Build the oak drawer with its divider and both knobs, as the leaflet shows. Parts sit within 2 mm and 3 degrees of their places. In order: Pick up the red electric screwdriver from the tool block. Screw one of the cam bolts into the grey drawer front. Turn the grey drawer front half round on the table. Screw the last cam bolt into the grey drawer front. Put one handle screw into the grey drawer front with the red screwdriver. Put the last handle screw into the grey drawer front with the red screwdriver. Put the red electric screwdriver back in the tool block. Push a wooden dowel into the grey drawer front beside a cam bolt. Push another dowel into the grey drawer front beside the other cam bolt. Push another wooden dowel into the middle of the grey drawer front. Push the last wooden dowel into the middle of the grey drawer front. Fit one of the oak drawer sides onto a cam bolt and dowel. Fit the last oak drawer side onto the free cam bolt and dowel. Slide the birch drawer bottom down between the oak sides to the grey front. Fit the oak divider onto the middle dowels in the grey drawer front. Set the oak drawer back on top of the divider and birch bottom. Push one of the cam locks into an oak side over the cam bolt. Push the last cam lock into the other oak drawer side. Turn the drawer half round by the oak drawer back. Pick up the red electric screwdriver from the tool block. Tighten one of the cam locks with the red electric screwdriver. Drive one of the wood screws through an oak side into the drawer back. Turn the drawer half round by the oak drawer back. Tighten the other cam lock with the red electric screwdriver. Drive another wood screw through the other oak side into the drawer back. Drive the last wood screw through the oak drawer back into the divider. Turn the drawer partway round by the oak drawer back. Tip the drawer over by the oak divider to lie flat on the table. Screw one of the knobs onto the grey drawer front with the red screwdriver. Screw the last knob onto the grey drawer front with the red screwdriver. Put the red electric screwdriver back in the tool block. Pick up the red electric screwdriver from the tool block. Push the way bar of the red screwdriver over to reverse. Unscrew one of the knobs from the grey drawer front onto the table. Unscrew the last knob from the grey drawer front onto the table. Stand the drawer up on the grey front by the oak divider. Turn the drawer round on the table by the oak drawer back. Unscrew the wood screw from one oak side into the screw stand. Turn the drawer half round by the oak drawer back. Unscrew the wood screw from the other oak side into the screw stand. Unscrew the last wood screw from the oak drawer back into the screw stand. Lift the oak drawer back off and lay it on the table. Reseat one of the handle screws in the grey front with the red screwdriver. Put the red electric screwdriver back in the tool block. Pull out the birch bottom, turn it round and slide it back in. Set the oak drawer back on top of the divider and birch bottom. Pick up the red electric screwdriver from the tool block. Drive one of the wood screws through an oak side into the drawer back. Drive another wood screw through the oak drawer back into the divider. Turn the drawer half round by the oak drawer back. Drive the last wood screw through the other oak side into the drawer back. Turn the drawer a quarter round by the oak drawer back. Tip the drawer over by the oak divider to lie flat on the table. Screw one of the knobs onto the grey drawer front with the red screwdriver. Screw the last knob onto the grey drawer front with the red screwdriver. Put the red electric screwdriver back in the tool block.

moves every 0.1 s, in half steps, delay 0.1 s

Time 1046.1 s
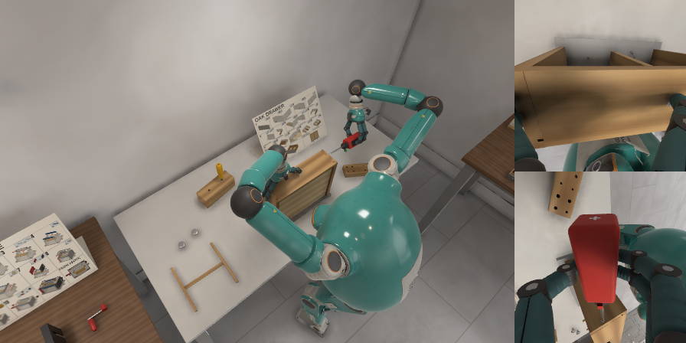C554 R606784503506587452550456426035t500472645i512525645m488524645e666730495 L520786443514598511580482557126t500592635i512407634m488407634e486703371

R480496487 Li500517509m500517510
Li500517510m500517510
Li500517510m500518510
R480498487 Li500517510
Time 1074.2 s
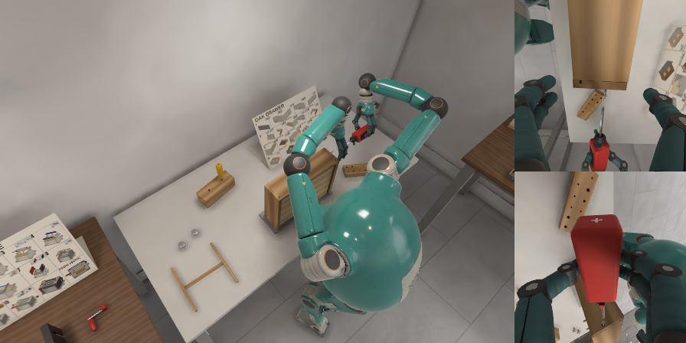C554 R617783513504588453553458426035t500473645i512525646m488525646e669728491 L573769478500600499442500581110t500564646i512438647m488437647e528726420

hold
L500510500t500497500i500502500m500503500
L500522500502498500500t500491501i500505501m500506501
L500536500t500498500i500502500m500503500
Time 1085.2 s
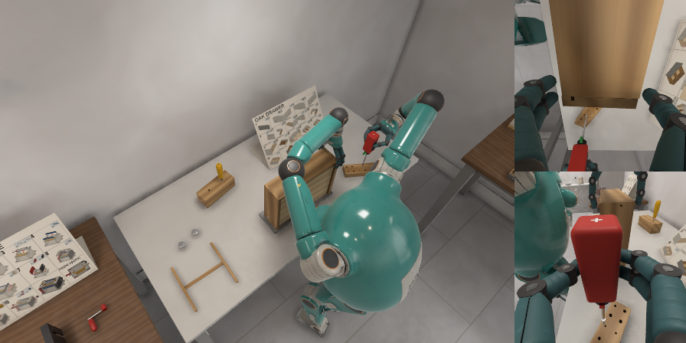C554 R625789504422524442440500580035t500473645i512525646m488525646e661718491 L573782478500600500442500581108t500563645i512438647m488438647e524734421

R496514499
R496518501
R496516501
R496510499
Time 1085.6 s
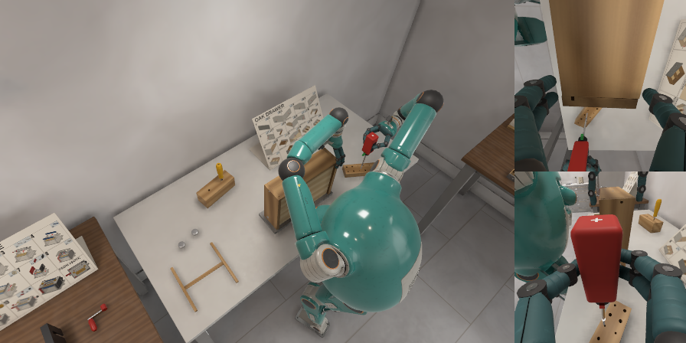C554 R625791504423524441440500580035t500473645i512525646m488525646e661720492 L573782478500600500442500581108t500563645i512438647m488438647e524734421

hold
hold
hold
R501500502
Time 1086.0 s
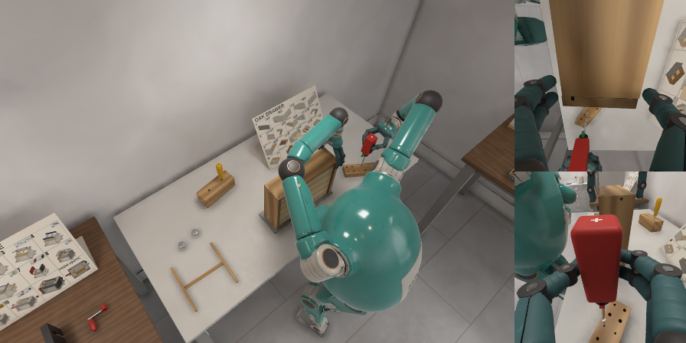C554 R624793504423524441440499580035t500473645i512525646m488525646e661721493 L573782478500600500442500581108t500563645i512438647m488438647e524734421

hold
R500500502
hold
R500500500
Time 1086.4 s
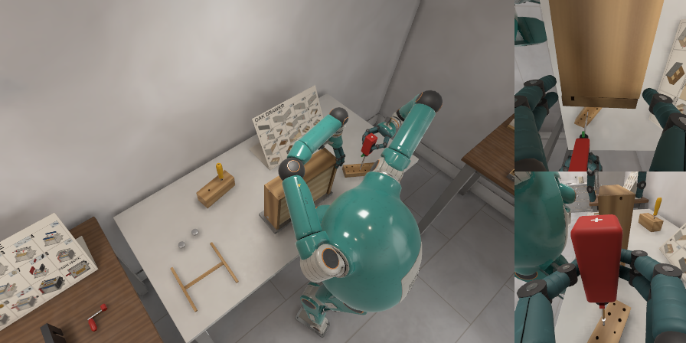C554 R624793504423524441440499580035t500473645i512525646m488525646e661721493 L573782478500600500442500581108t500563645i512438647m488438647e524734421

hold
hold
R500502500
R500506500
R500508500
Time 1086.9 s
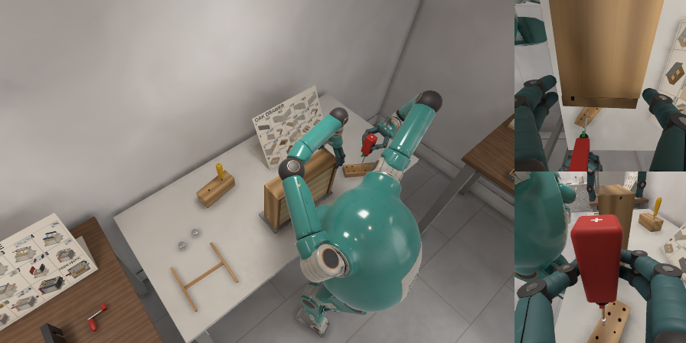C554 R624793504423524441440499580035t500473645i512525646m488525646e661721493 L573782478500600500442500581108t500563645i512438647m488438647e524734421

R500508500
R500510498
R500510498
R500510500
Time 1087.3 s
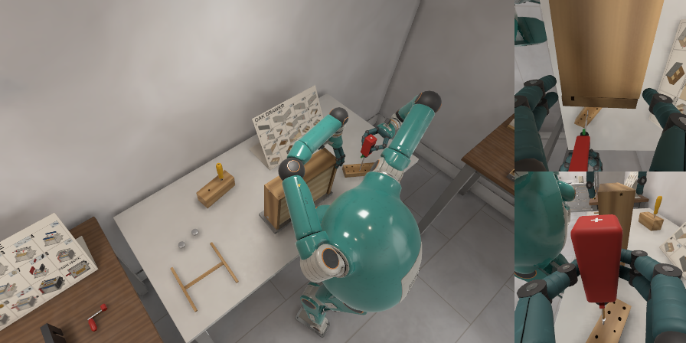C554 R624795504423524441440499580035t500473645i512525646m488525646e662723494 L573782478500600500442500581108t500563645i512438647m488438647e524734421

R500508500
R500508500
R500510500
R500510500
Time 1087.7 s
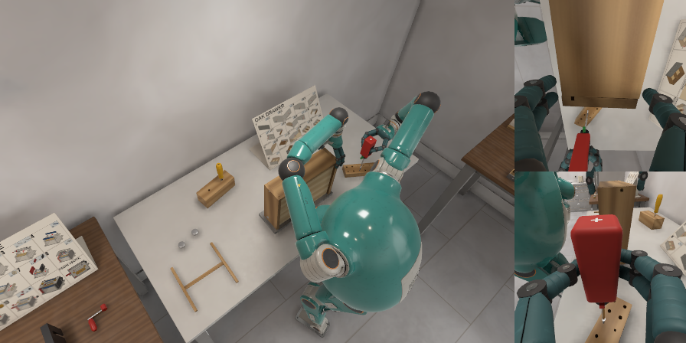C554 R624798504423524441440499580035t500473645i512525646m488525646e662724495 L573782478500600500442500581108t500563645i512438647m488438647e524734421

R500508500
hold
hold
hold
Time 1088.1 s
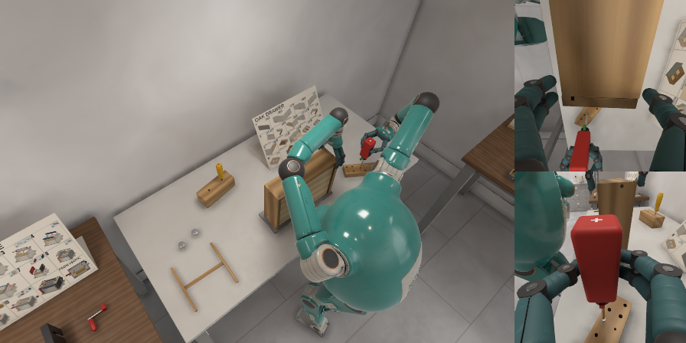C554 R624799504423524441440500580035t500473645i512525646m488525646e662725496 L573782478500600500442500581108t500563645i512438647m488438647e524734421

R502498500
R506496499
R508496500
R510496500
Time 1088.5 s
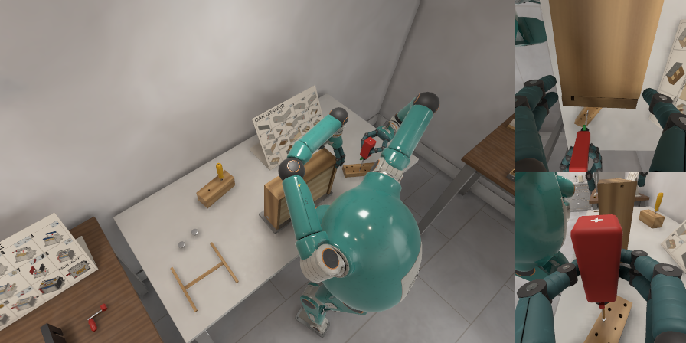C554 R625799504423524441440499580035t500473645i512525646m488525646e662725496 L573782478500600500442500581108t500563645i512438647m488438647e524734421

R510496500
R508492500
R510478500
R512462503500500498500e506478483
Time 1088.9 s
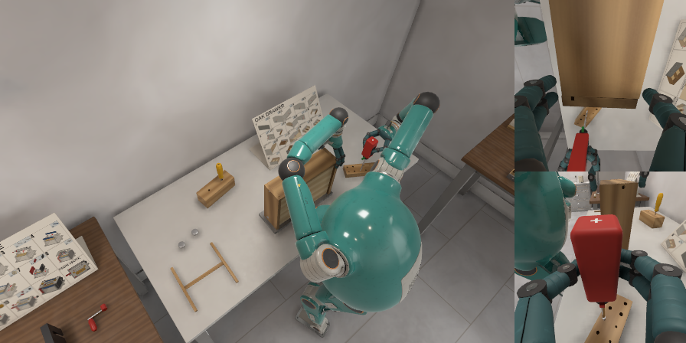C554 R627798505422524441440499580035t500473645i512525646m488525646e662725496 L573782478500600500442500581108t500563645i512438647m488438647e524734421

R512452503
R510450500
R504470499
R500488500
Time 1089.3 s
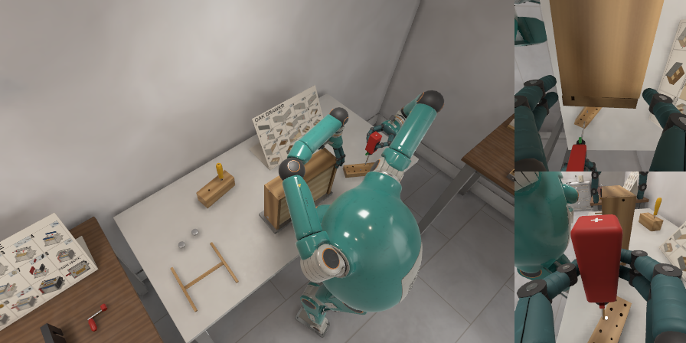C554 R629789505423525442440500580035t500473645i512525646m488525646e662719492 L573782478500600500442500581108t500563645i512438647m488438647e524734421

hold
hold
R486494505500506500500 L500490500
R467490511500514500500 L500478500
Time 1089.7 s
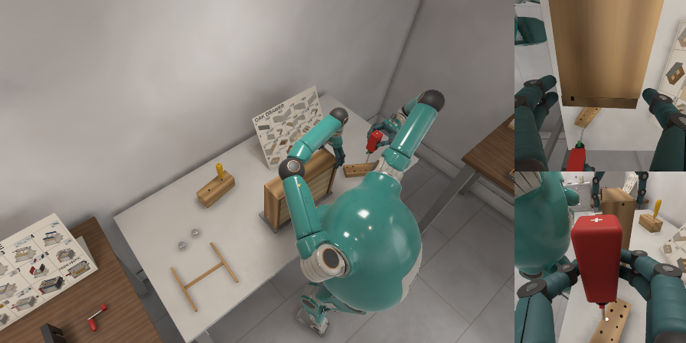C554 R629788505423524441440500580035t500473645i512525646m488525646e662719491 L573782478500600500442500581108t500563645i512438647m488438647e524734421

R440482519500526500500 L500460500
R416476525500536500500 L498450500e514468495
R405472529500540500500 L499456498
R398470532500542502500 L500470498
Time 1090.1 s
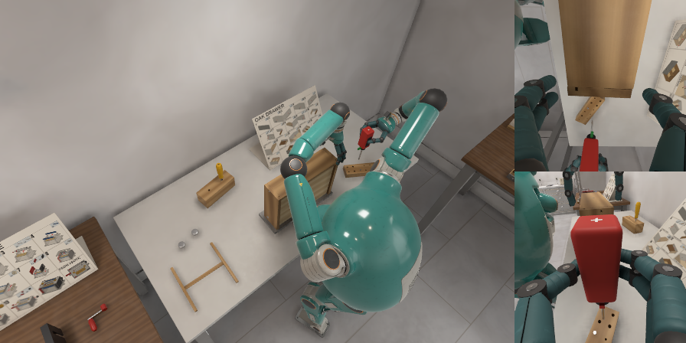C554 R617785509414524456454500589035t500473645i512525646m488525646e661714487 L573775478500600500442500582108t500563645i512438647m488438647e526730421

R395470535500544502500 L500486500
R393470535502546500500e503472462
R394470533502546500500 L500500500
R392468532500546500500
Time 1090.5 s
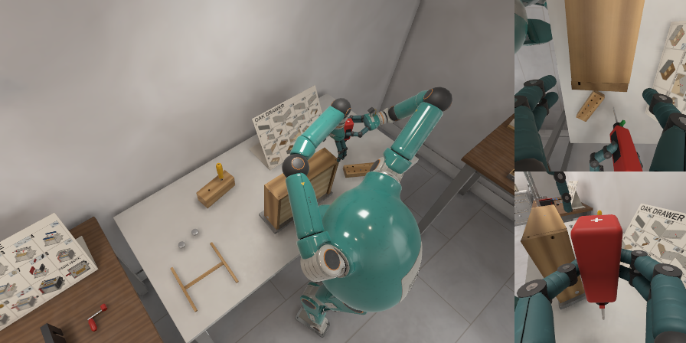C554 R597780516405523481480500598035t500473645i512525646m488525646e661707480 L573771478500600500442500582108t500563645i512438647m488438647e527728420

R393468535500544500500
R400470532502542500500
R418476524502534500500
R436480518500526500500e525532514
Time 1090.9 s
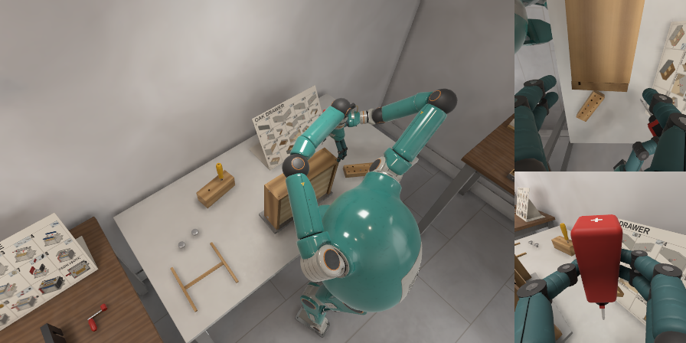C554 R572772525404523517517500599035t500473645i512525646m488525646e663706477 L573771478500600500442500581108t500563645i512438647m488438647e527728420

R445482516500522500500e520534521
R450484513500520500500e506528526
R457490508500516500500e494516525
R470490507500512500500e488504518
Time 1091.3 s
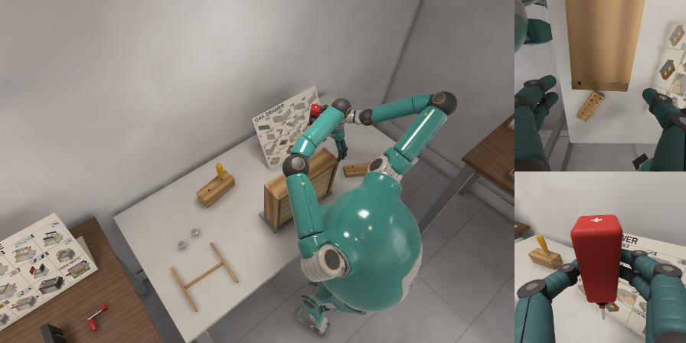C554 R560769529408523533534500594035t500473645i512525646m488525646e666712481 L573771478500600500442500581108t500563645i512438647m488438647e527728420

hold
hold
R500498500
hold
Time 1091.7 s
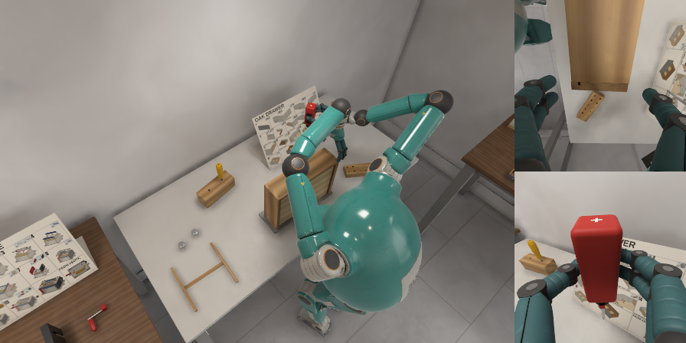C554 R556768530410523538539500592035t500473645i512525646m488525646e665713483 L573771478500600500442500581108t500563645i512438647m488438647e527728420

hold
B497499500
B487495500
B473490501
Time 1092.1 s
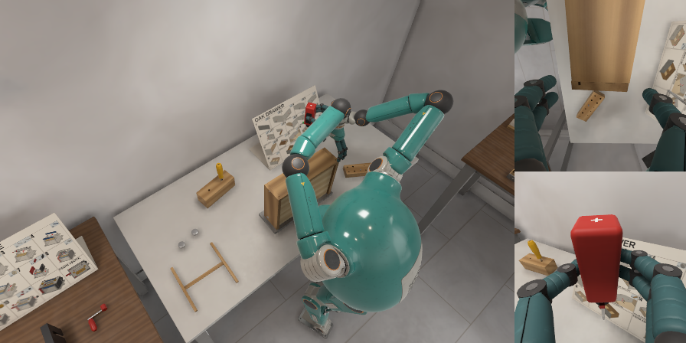C554 R556768530410523538539500592035t500473645i512525646m488525646e665713483 L573771478500600500442500581108t500563645i512438647m488438647e527728420

B462487502
B459486501
B466488501
B481493501
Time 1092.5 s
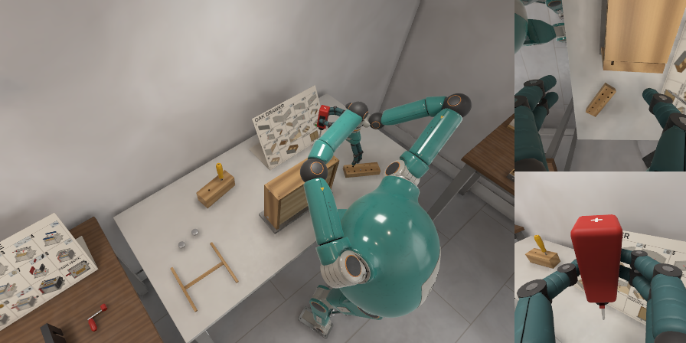C554 R573768524410523538539500592035t500473645i512525646m488525646e679713479 L590771472500600501442499581108t500563645i512438647m488438647e541728415

hold
hold
hold
hold
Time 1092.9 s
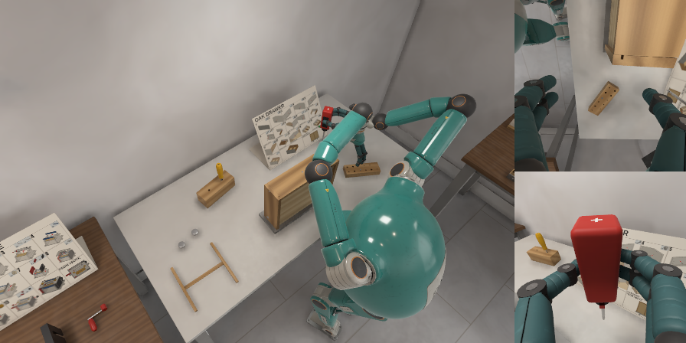C554 R574768524410523537539500592035t500473645i512525646m488525646e684713477 L591771472500600500442500581108t500563645i512438647m488438647e546728413

hold
hold
hold
hold
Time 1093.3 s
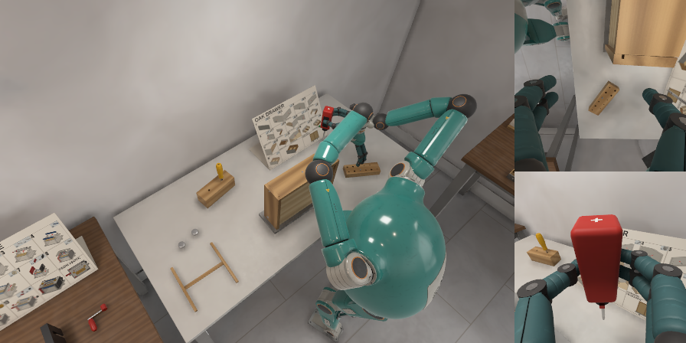C554 R575768524410523538539500592035t500473645i512525646m488525646e684713477 L592771472500600500442500581108t500563645i512438647m488438647e546728413

hold
Rt500542478i500465484m500463480 L500498498500498500500t500501500i500499500m500499500
L496496499500492500500
L488492497500482500500
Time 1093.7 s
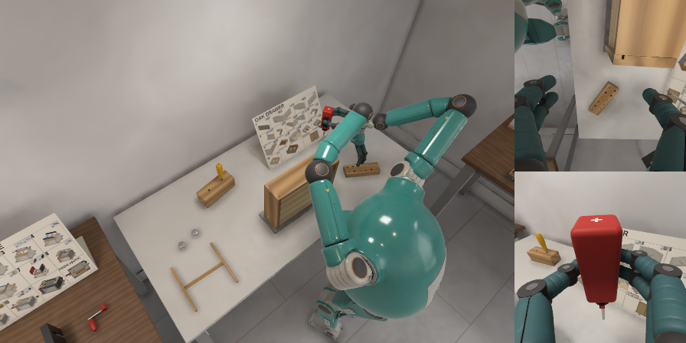C554 R575768524410523537539500592035t500473645i512525646m488525645e684713477 L592771471500600500441500580109t500563645i512438647m488437647e546728413

L479484493500466500500
L474478490500452500500
L468474488500442500500
L465474490500438500500
